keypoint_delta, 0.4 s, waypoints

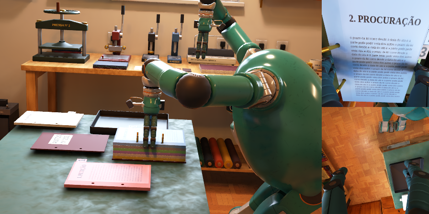R 190 257 1931, 0 100 0, -22 0 -98, 126, tips 0 -75 146, 12 74 147, -12 74 147. L -12 488 1462, 0 100 0, 1 0 100, 126, tips 0 89 136, 12 -90 136, -12 -90 136. Base. Camera 538, 1 25 97, 100 -5 0

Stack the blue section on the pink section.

R500500500 L500486500499501500500501500t500469512i500528511m500527511
